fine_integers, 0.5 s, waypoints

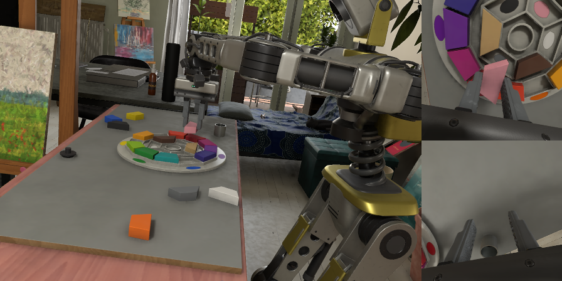R 377 -340 984, 0 0 -100, -48 -88 0, 48. L 428 -122 984, 0 0 -100, 95 -32 0, 28. Base. Camera 576 956 1266, -18 -94 -29, -98 15 12
37662,-33977,98378,-30415,7783,22,4815,42819,-12197,98405,25494,18358,10,2789,0,0,0

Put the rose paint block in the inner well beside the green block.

47276,-36839,98394,-24469,19731,-39,4815,46731,-8172,98415,19580,24566,0,2582,-3,0,-2
